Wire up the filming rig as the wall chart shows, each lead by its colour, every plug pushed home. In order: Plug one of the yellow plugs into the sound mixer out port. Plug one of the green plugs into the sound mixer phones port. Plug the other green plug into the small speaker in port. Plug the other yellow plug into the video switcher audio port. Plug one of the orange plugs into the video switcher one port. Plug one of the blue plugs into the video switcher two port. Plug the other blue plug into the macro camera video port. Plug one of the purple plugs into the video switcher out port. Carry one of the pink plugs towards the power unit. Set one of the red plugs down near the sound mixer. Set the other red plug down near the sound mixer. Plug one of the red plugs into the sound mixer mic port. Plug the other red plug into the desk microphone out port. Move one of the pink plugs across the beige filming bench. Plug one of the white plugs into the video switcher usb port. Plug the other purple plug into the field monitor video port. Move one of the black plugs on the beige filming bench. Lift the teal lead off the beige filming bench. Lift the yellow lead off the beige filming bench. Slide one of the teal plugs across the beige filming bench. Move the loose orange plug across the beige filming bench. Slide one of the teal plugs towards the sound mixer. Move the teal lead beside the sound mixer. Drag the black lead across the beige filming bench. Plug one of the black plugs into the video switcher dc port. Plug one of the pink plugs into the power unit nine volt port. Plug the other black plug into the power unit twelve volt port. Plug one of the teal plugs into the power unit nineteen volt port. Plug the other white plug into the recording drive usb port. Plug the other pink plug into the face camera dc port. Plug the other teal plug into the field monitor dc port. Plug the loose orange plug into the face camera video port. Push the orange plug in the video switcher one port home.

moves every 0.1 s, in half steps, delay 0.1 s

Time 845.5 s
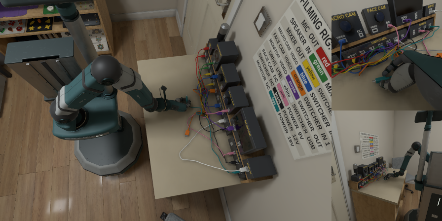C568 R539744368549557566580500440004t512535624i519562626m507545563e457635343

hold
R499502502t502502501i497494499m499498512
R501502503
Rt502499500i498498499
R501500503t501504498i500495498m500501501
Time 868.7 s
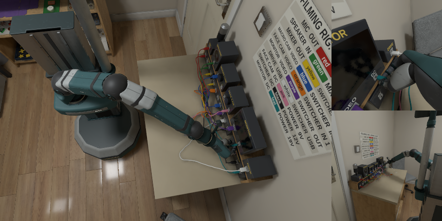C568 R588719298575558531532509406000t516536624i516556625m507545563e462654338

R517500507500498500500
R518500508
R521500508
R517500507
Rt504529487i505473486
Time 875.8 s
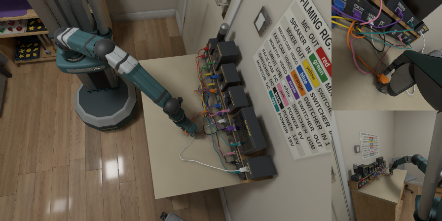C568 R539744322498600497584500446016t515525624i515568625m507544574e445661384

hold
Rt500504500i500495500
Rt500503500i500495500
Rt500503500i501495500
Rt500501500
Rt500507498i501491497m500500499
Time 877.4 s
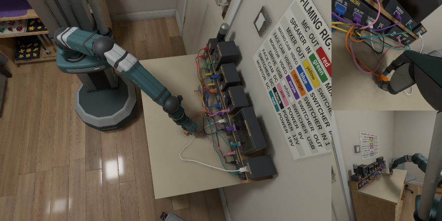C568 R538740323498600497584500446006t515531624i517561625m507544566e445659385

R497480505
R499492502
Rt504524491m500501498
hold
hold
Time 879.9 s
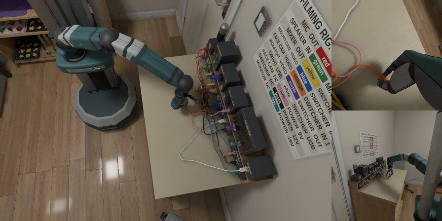C568 R535736359549582528424556469006t518532624i515562626m507545562e450658395

R514522531498566515500
R510520522496556511500
R510516515495544509500
R505510507497524505500
hold
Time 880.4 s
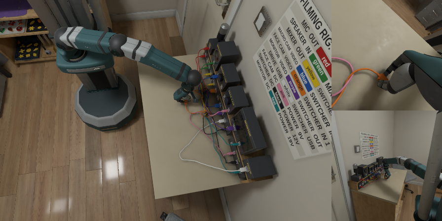C568 R538741365547588501412546510006t517532624i516562626m507545562e457670399

hold
R498498499500500500500
hold
R500500500
R500500500
hold
Rt500522492
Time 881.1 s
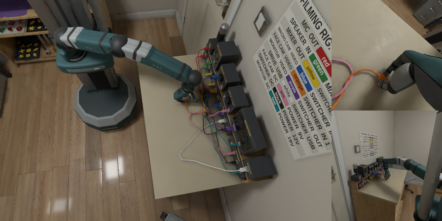C568 R538741365546589500412546511006t517532624i516562626m507545562e457671399

hold
hold
hold
hold
hold
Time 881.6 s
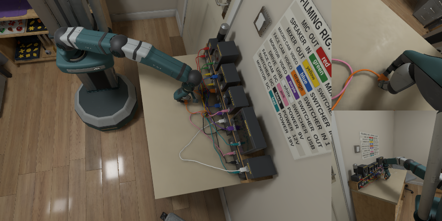C568 R538741365546589500412546511006t515532624i516562626m507545562e457671399

hold
R502502501
R505502503
R503502502
hold
R500500500
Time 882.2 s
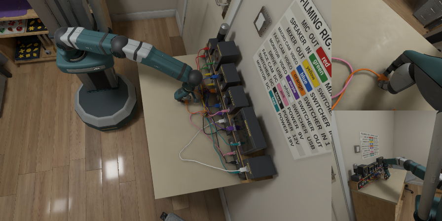C568 R539742365546589500412546511006t515532624i516562626m507545562e458672399

hold
hold
Rt502517494i503481493
Rt501506498i501493498
Rt500499500i500501500
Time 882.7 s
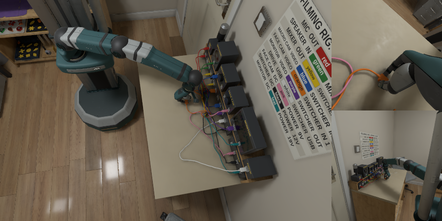C568 R539742365546589500412546511007t515532624i515562626m507545562e458673399

Rt500497500i500503500
Rt500496500i500505500
Rt500494500i500506499m500499505
Rt500496500m500499506
Rt500498500m499500507
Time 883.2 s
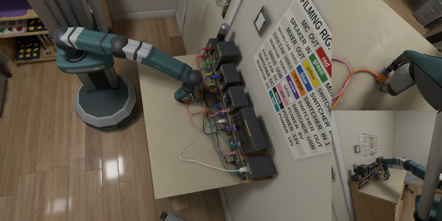C568 R539742365546589500412546511015t515526624i516567625m507544565e458673399

Rm499500506
Ri499501501m500500502
Rm500500502
Rm500500502
Rm500500503
hold
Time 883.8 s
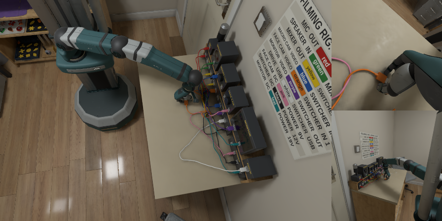C568 R539742365546589500412546511016t515525624i515568625m506544572e458673399

Rm500500502
hold
hold
R496488500
R494476499500498500500
R494468499499492497500
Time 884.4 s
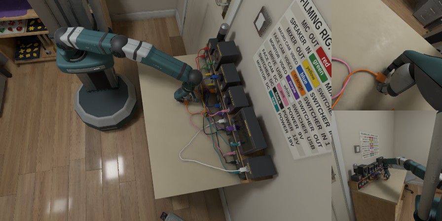C568 R538740365546589500412546510017t515525624i515569626m506543574e458672399

R497468498501482494500
R505462496501460487500i500499500
R509456493499440478500
R504464493495422474500
R496478495491410472500
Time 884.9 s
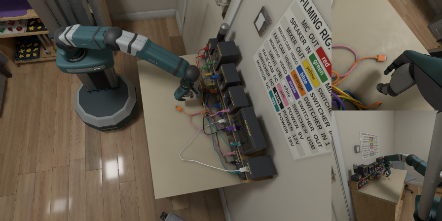C568 R539730365554583517419556481017t515525624i515569626m506543574e453661400

R491490495486404473500
R491492495479402476500
R493490496474404478500
R497490498468404479500
R497490501463404483500
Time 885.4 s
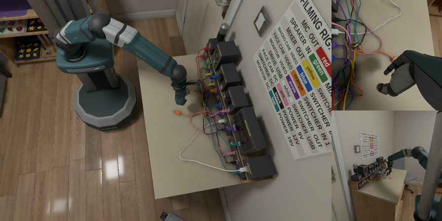C568 R537727365542578547477559422017t515525624i515569626m506543574e443644401

R496490502460406486500
R497492505456408488500
R499496506453410493500
R500500507451412497500
R501502510449414500500
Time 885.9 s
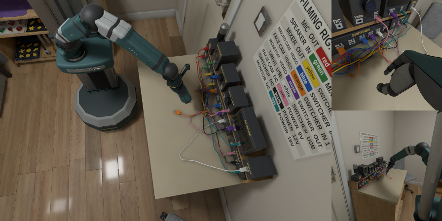C568 R536726366512592536553525419017t515525624i515569626m506543574e438637403

R502504513444414500500
R501504514441414502500
R499508513440418504500
R496508514437420505500
R494508515437424505500
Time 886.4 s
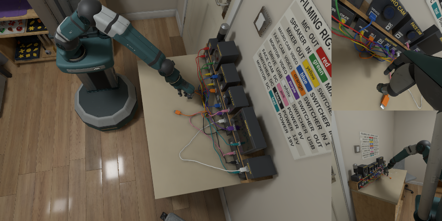C568 R535728367500599488597497475017t515525624i515569626m506543574e436634406

R495510513440432504500
R497508510451448504500
R496506507466466503500
R498504503481482501500
R499502502
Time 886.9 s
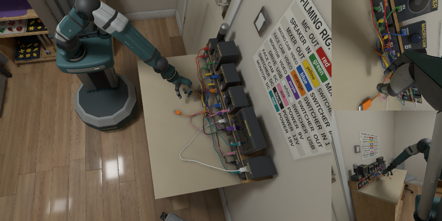C568 R535729368513585449597500524017t515525624i515569626m506543574e434631410

hold
hold
R494510483496500500500t500494501i500506500
R491520464490500497500
R488528453489500496500
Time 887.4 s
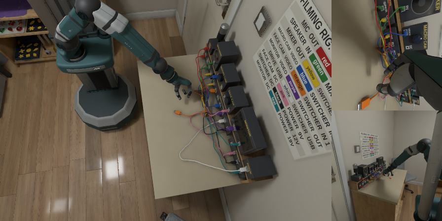C568 R534731365514583447597500525021t515522624i515572626m506544574e434631409

R487530451486498496500
R488530449486498496500i500501500
R488532449486498496500
R491532456488500497500
R495534465
